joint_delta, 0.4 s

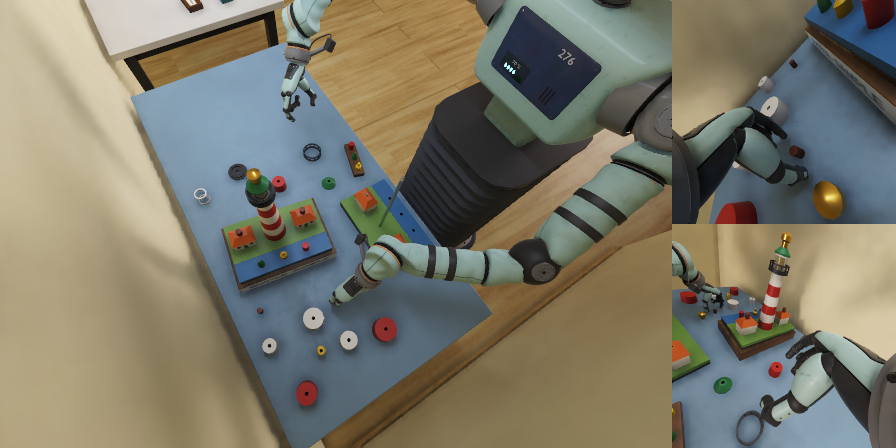R joints 36 85 -47 106 115 -39 18, 460 -301 202, -13 42 -90, 96 30 0, 41, tips 12 3 98, 12 76 99, 5 36 62. L joints 47 22 -48 66 34 -71 80, 593 135 24, 0 0 -100, -99 -16 0, 31, tips 13 -9 105, 13 -69 106, 5 -37 62. Torso joints 295. Base. Camera 712 222 819, -24 -31 -92, -85 52 5

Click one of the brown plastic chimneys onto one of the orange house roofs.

R500500500500500500500501t500500500m500500500 L500492495481489518498475t499483500i500519500m500500499 B500500500
